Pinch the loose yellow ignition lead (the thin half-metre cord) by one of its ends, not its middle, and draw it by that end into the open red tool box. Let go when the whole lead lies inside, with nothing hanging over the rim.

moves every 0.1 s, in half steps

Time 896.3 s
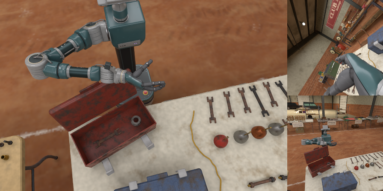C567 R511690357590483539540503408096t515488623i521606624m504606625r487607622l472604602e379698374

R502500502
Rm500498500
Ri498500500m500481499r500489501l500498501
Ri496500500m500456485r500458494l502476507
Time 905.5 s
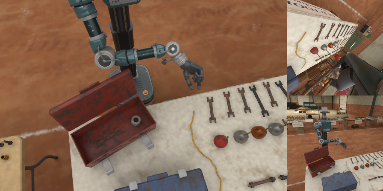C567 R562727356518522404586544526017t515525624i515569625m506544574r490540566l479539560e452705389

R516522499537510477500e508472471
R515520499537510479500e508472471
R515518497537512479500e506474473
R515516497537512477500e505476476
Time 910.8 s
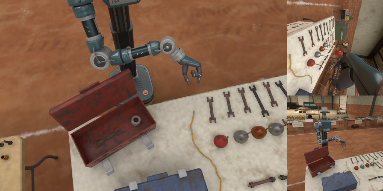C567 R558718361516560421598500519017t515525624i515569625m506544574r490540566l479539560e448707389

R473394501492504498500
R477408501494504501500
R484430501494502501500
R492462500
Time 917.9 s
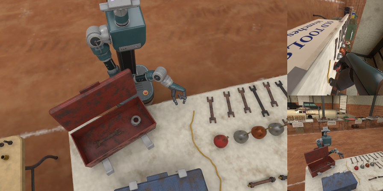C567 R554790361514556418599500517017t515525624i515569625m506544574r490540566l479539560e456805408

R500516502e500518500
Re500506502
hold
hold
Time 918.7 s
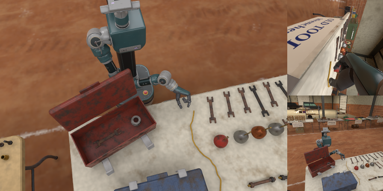C567 R563794354513556418599501517017t515525624i515569625m506544574r490540566l479539560e460801397

R573512454500498498500e530430423
R557512463e522440441
R531508480e513462466
R511502494
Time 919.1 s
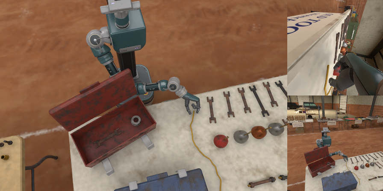C567 R574796346514556418599500517017t515525624i515569625m506544574r490540566l479539560e465789385

R502500502
hold
R500500502
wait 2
R498500502
hold
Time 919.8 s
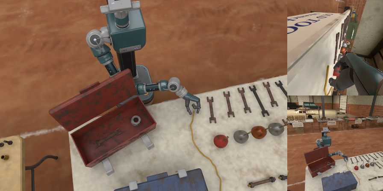C567 R574796346514556418599500517017t515525624i515569625m506544574r490540566l479539560e465789385

hold
hold
Re504506509
R498498500e509520526
Re515528544
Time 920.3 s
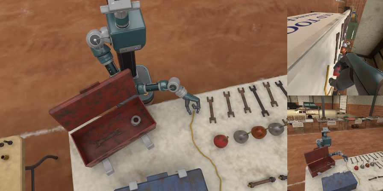C567 R574796346514556418598500517017t515525624i515569625m506544574r490540566l479539560e466790387

Re517528548
hold
hold
R498500500
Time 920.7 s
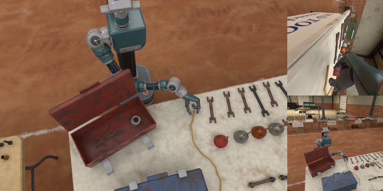C567 R574796346515556418598500517017t515525624i515569625m506544574r490540566l479539560e468794393

hold
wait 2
R500502502
R500512502e504514503
R500524502e504528503
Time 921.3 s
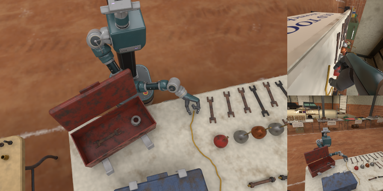C567 R574798346514556418598500517017t515525624i515569625m506544574r490540566l479539560e468795394

R498530502e502532500
R500518502e502520500
Re502506500
hold
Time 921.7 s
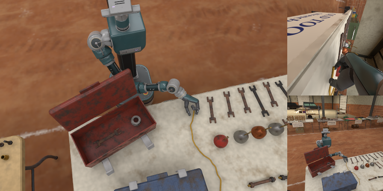C567 R574801346514556418598500517017t514524624i515569625m506544574r490540566l479539560e468799394

hold
Rt502500500
hold
Rt502505500i500497500
Rt501506500i500495500
hold
Rt501505500i500494500
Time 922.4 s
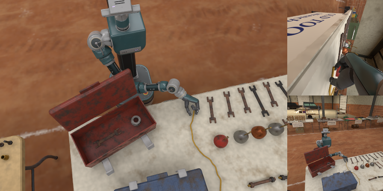C567 R574801346515556418598500517012t514528624i515566626m506544574r490540566l479539560e468799394

Rt501505500i500494500
Rt501505500i501494500
Rt501505500i501493500
Rt501505500i501492500
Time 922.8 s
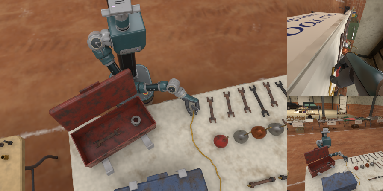C567 R574801346515556418598500518004t514534625i515562626m506544574r490540566l479539560e468799394

R498502500t501505500i501492499
Rt500505500i501490499
Rt500505499i501490498
Rt500507499
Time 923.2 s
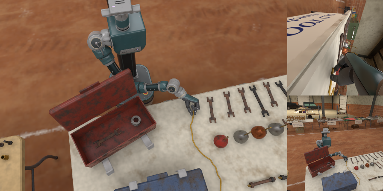C567 R574801347515556418598499518000t514536625i516557627m506544574r490540566l479539560e468799394

Rt501509499i501495499
Rt501508498i501492498
Rt501512496i502486496m500500498r500501498l500500498
Rt502515495i503483494m500500497r500500497l501500497
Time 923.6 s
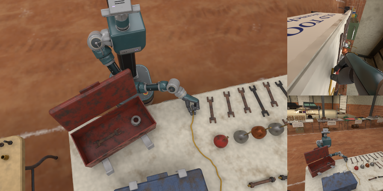C567 R574801347515556418598500518000t514537626i516557627m506544574r490540566l479539560e468799394

Rm500500497
Rm500500497r500500497l501501497
Rm500500497r500500497
Rm500500497r500500497l500500498
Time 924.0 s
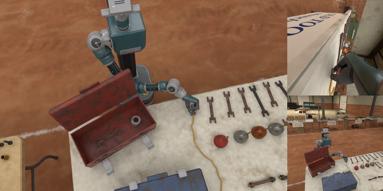C567 R574801346515556418598500517000t514537625i516557627m506544569r490540562l479540555e468799394

Rm500500497r500500497l500500498
Rm500500497l500500498
R485492513m500500497r500501497l500501498e488500489
R466476536m500500497l500501498e469498471
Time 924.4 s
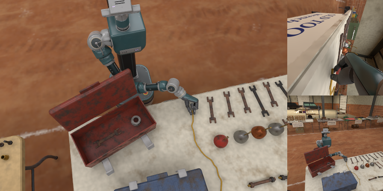C567 R573800348514556418598500517000t514538625i516556627m506544565r490541558l479540553e467799393

R444466562e450494457
R430468580m500501498r499501499l500501499e439490449
R425478587l500501499e438482444
R428486583r500501499e444472444
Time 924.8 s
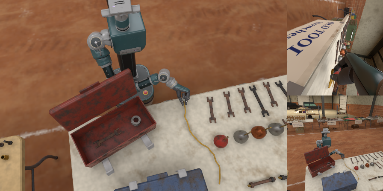C567 R559795363515556418598500517000t515538625i516556627m506545563r490541557l478542551e456798384

R447492560r500501499e464472458
R473496531e484482478
Rr500501499
hold
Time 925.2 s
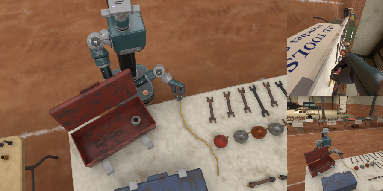C567 R554794369514556418599500517000t515538625i516556627m506545563r490542556l478542551e451794379

hold
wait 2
Re501514515
Re506536540
R500502502e508552559
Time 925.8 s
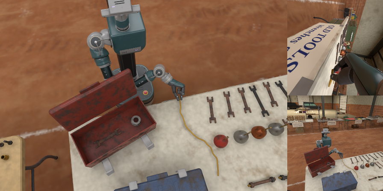C567 R554794369514556418599500517000t515538625i516556627m506545563r490543556l478542551e451797382

Re513554568
R498500500e514550572
Re517544577
R500500500e519538577
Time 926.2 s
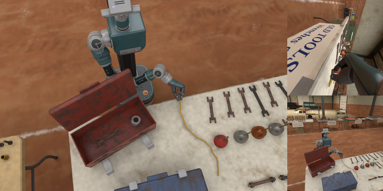C567 R554794369515556419598500518000t515538625i516556627m506545563r490543556l478542551e454807396

Re515524556
R500500500498502502500
hold
R500500502
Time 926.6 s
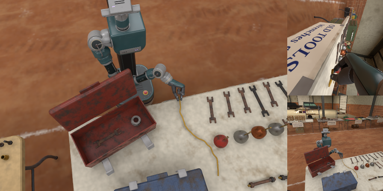C567 R554794369514556418599500517000t515538625i516556627m506545563r490543556l478542551e456810403

hold
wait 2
R500494502
R500488502e498488500
R500480502e498480500
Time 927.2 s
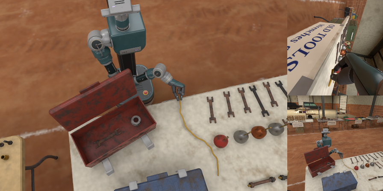C567 R554793369514556418599500517000t515538625i516556627m506545563r490543556l478542551e456810403

R500474502e498472502
R500468502e498468500
R500458502e498460500
R500454502e500456500
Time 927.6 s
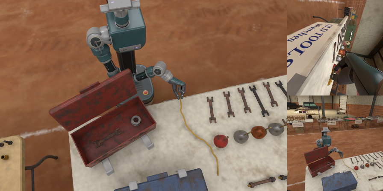C567 R554787369514556418599500517000t515538625i516556627m506545563r490543556l478542551e456803403

R500448502e502454498
R500444502e505452497
R500446500e503452496
R500450500e500454498
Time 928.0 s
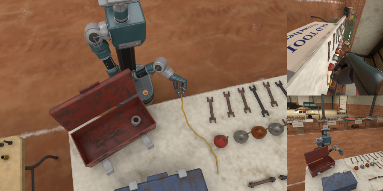C567 R554776369514556418599500517000t515538625i516556627m506545563r490543556l478542551e457793403

R500456502e498456500
R500456502e498456500
R500456502e498456500
R500456502e498456500
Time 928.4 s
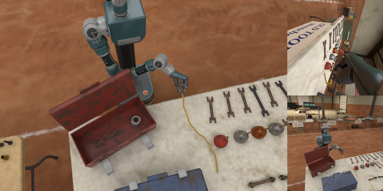C567 R554767369514556418599500517000t515538625i516556627m506545563r490543556l478542551e457784403

R500456502e500456500
R500456502e498458502
R500454502e500456500
R500454502e500456500
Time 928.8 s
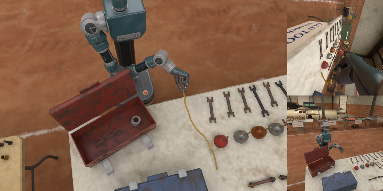C567 R554758369514556418599500517000t515538625i516556627m506545563r490543556l478542551e457775403

R500456502e498456500
R500454502e500456500
R500454502e500456500
R502456502e500456500
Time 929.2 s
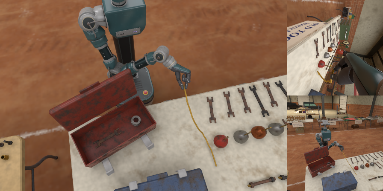C567 R554750369514556418599500517000t515538625i516556627m506545563r490543556l478542551e457766403

R500458502e498456500
R500458502e498456500
R500454502e498456498
R500454502e500456498
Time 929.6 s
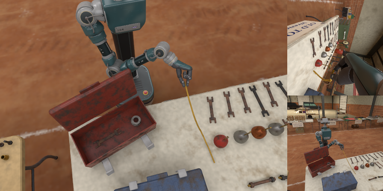C567 R554740369514556418599500517000t515538625i516556627m506545563r490543556l478542551e457758403

R500454502e500456500
R500456502e498456502
R500454502e498454500
R500454502e498454500
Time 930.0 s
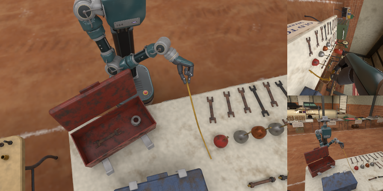C567 R554731369514556418599500517000t515538625i516556627m506545563r490543556l478542551e457748403

R500452502e500454500
R500452502e500454500
R500454502e500454500
R500456502e498454500
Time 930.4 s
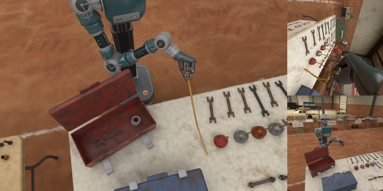C567 R554722368514556418599500517000t514538625i516556627m506545563r490543556l478542551e457739403

R500454502e498454500
R499454504e500454500
R499454504e500454500
R502454502e500454500
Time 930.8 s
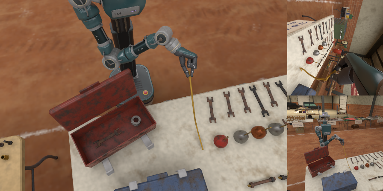C567 R554713369514556418599500517000t514538625i516556627m506545563r490543556l478542551e457730403

R500452502e500454498
R500454502e500456498
R500456502e498458500
R500460502e498458502
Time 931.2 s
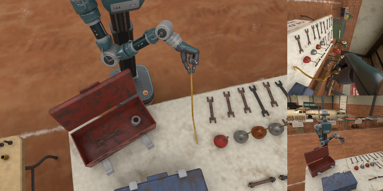C567 R554704369514556418599500517000t514539625i516556627m506545563r490543556l478542551e457721403

R500464502e495458503
R500472502e493464503
R500478502e496474501
R499486504e498486500
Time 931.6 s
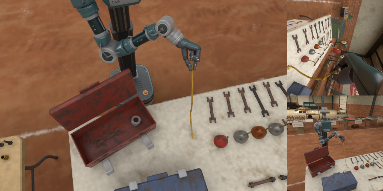C567 R554698368514556418599500517000t514539625i516556627m506545563r490543556l478542551e456714404

hold
hold
hold
R502484502503498505500e510484473
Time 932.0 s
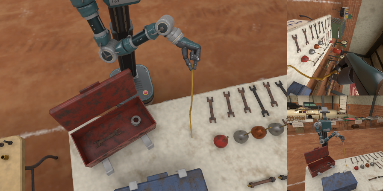C567 R554697369514556418599501517000t514539625i516556627m506545563r490543556l478542551e456713404

R502468502506498509500e521466449
R500452500509496516500e532448433
R498444500512494521500e541434429
R496426501515492526500e547414420
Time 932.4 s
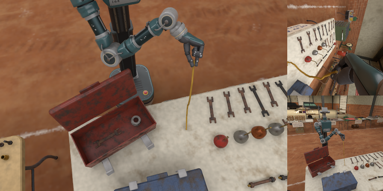C567 R553688368509563423597511520000t514539625i516556627m506545563r490543556l478542551e461704392

R492412500517488528500e546394414
R485400501514484530500e535378409
R478398499512480529500e518368412
R466398497509478526500e497366418
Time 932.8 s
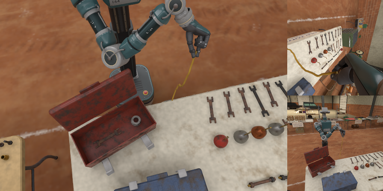C567 R551671368504570429591526531000t514539625i516556627m506545563r490543556l478542551e469681374

R453404492504476521500e471372424
R438412491498472518500e445380429
R429422489497470516500e425388438
R419432487497468516500e411396449
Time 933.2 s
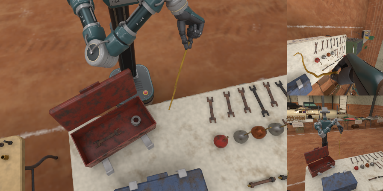C567 R537652365508571430578539548000t514539625i516556627m506545563r490543556l478542551e460656360

R411442484497468516500e392404457
R406454483498470518500e388408469
R404464482500470520500e383410484
R404468482501470523500e391428494
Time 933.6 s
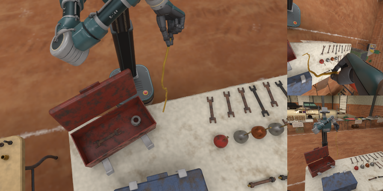C567 R518643361514571431561549563000t514539625i516556627m506545563r490543556l478542551e438636354

R402478482503472525500e406458501
R400482479503472525500e413468506
R401490477501472525500e405466513
R401494477499470522500e406466519
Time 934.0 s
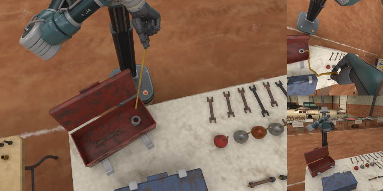C567 R498639356515574435538556573000t514539625i516556627m506545563r490543556l478542551e419628355

R400498479499470522500e405470525
R400502481499472522500e408470532
R402504480498472522500e413474535
R410506481496474522500e421478537
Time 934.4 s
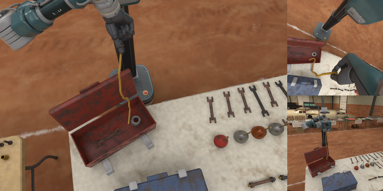C567 R477639352517576438514561578000t514539625i516556627m506545563r490543556l478542551e400622361

R420508483494476519500e432486535
R433508488493480515500e442490533
R445506491494484511500e451492531
R458504493496488509500e460496524
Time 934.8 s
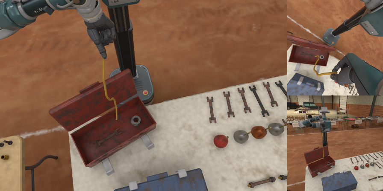C567 R464641349519575437498565576000t514539625i516556627m506545563r490543556l478542551e387619368

R470504496496492507500
R486502499
R498500502500498502500
hold
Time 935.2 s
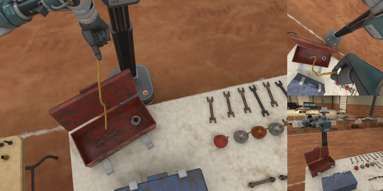C567 R461642348519575437494565576000t514539625i516556627m506545563r490543556l478542551e384619370

hold
hold
hold
hold
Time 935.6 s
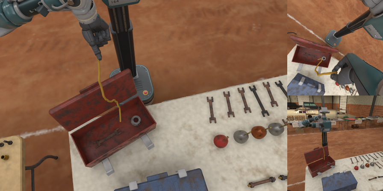C567 R461642348519575437494565576000t514539625i516556627m506545563r490543556l478542551e385619369

R503498505
R505498505
hold
hold
